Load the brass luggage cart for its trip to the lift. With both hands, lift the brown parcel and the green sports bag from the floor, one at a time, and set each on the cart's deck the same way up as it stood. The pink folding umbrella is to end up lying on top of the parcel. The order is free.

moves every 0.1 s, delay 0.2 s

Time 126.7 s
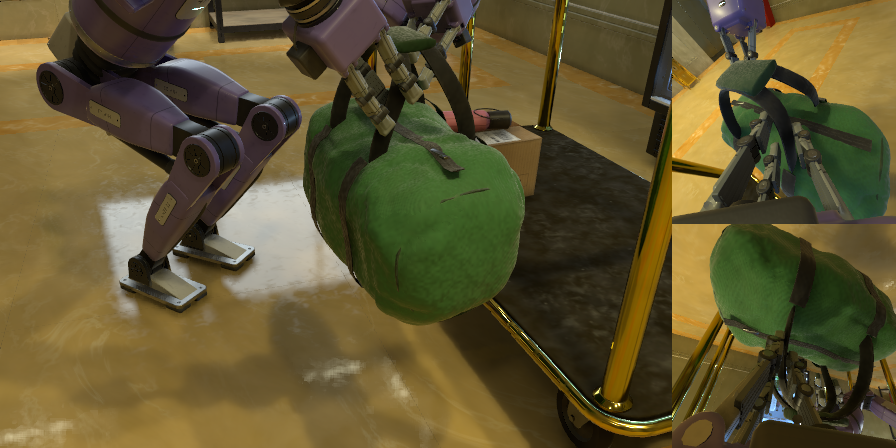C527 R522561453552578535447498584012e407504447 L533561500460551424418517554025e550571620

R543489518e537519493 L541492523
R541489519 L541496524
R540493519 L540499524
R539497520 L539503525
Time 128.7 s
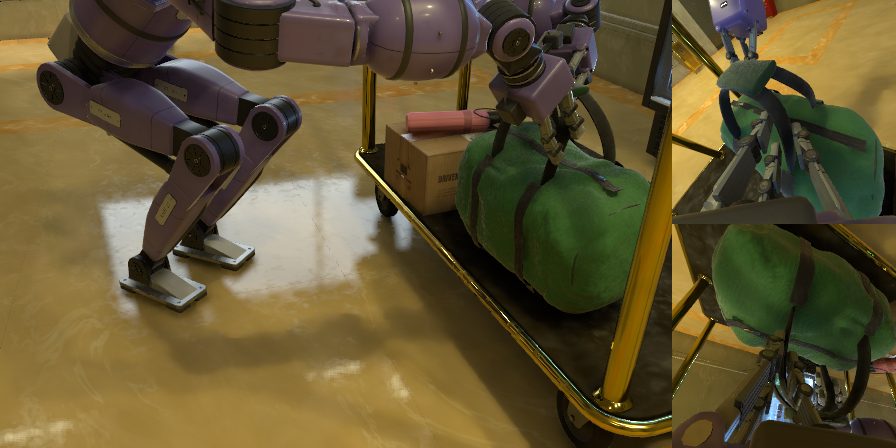C527 R591595498555576535446500584011e475540459 L602594545460550423418517554023e552566631

R499503498504502504540
R500502499503502504540 L500505503
R500500501502501502534 L500499502
hold
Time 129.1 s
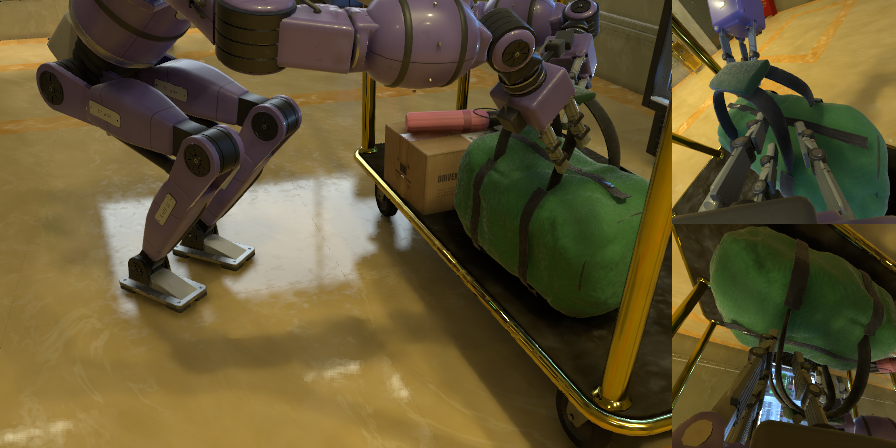C527 R591596498554576536448497585047e475541459 L603596546460550423419520555051e551566631

hold
hold
hold
hold
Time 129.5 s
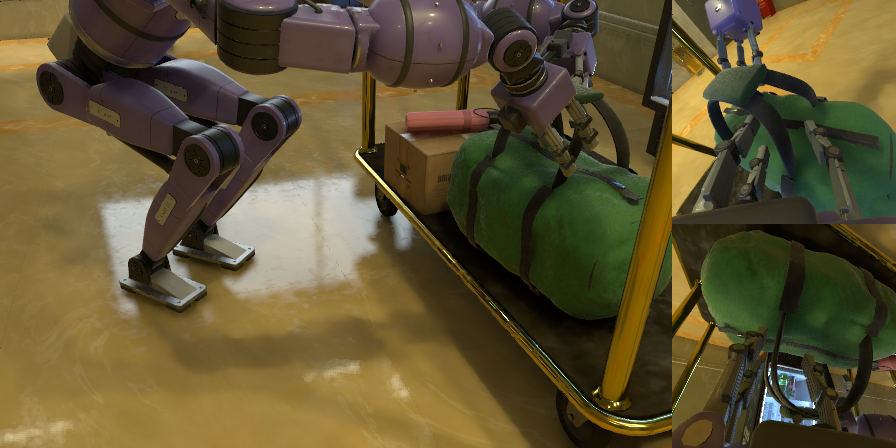C527 R591595498554576537448495586062e476541460 L602595546461550423419521555062e551566631

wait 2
R494494497 L503497506
R487487493 L506494513
R480480488 L508489519
R474479486499499501500 L508487523
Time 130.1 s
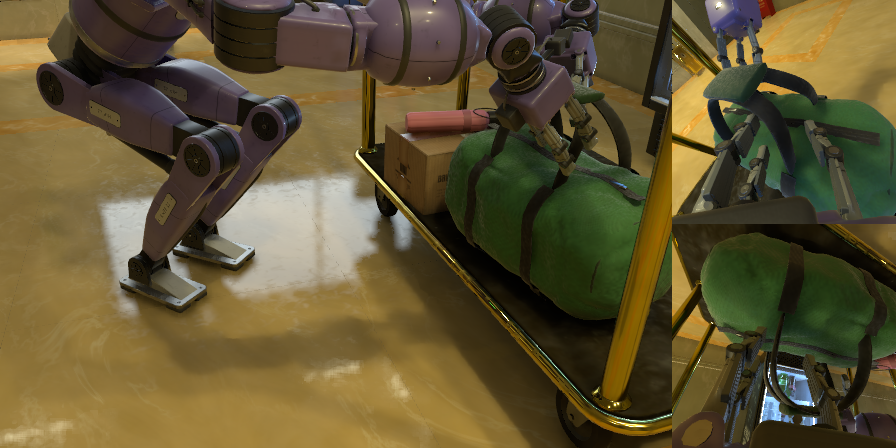C527 R589593496554576536449496586062e473539457 L604594549461550423419522555062e552565632

R466482485 L506484528
R459487485499499502500 L500483529499500501500
R455496486 L488484526
R454502488499499502500 L476487521e487505536
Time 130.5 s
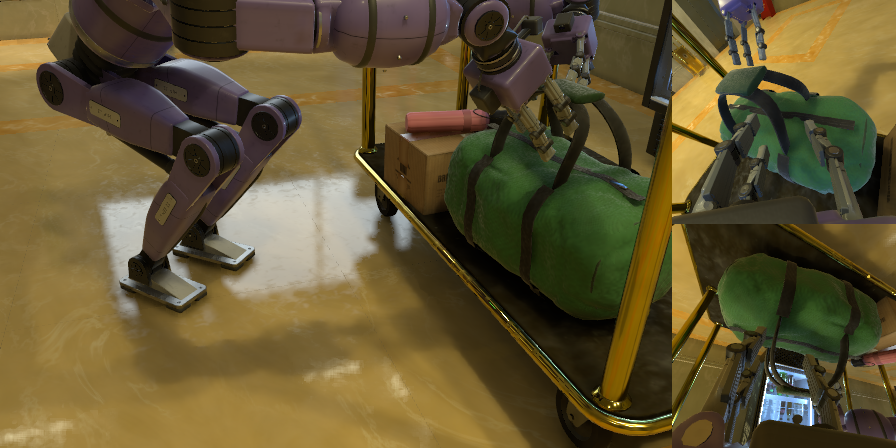C527 R574585490553577535448497585062e459533450 L606587560461549422419522555062e552562639

R455505489499500503500 L471489516500502501500e485504534
R458505490499500503500 L471490512e486504528
R463505491499500503500 L474492509500503501500e488502522
R468504493499500502500 L477494508500503501500
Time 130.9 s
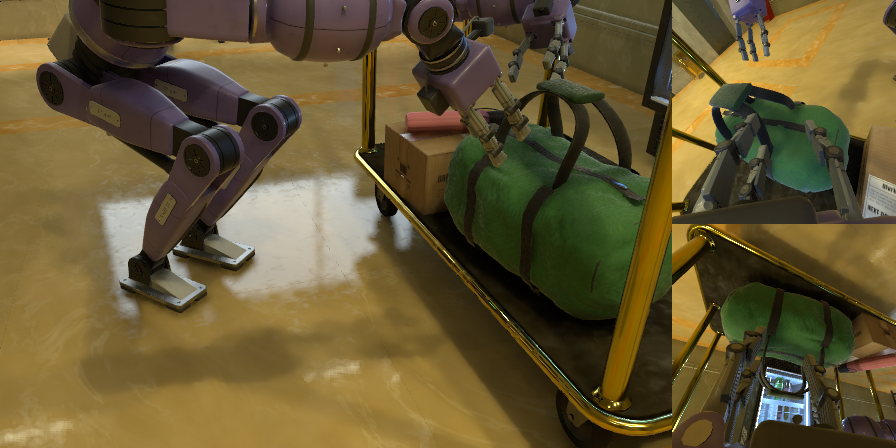C527 R555586485551579533448497586062e442528444 L594582568460549423420521556062e545564654

R475503494499500502500 L482495507500503501500
R481503495 L486496506500503502500
R490502498 L493497503500502501500
hold
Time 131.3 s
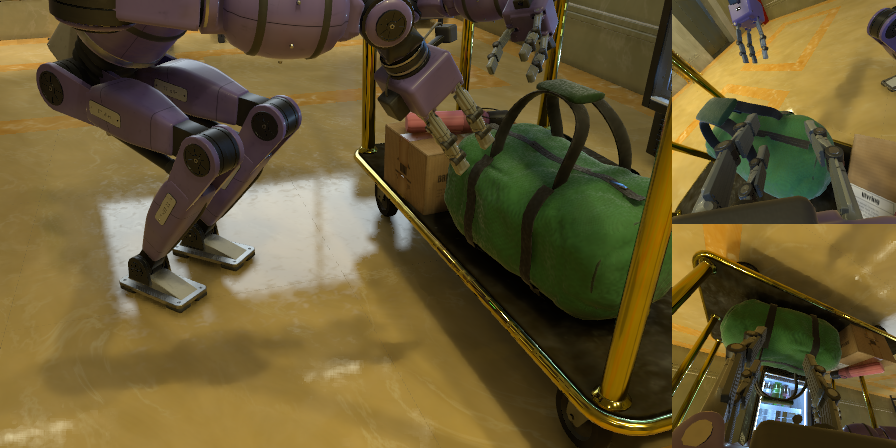C527 R543588482549581532449497586062e432524443 L586580571456549425422520559062e542564660

R500500500 L500501500
hold
L500498500
R500500500 L500490500
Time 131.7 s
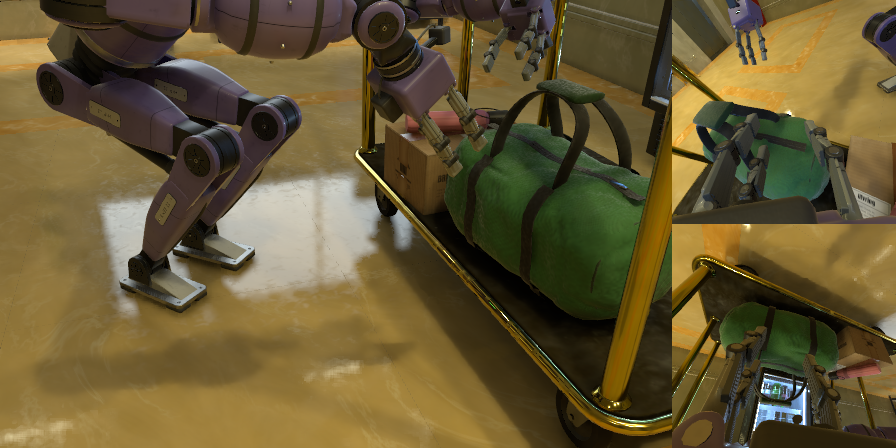C527 R542588481549581532449497586062e431524443 L585580571456549425422520559062e542564661

L501480499
L501469499
L501462499
L501457499
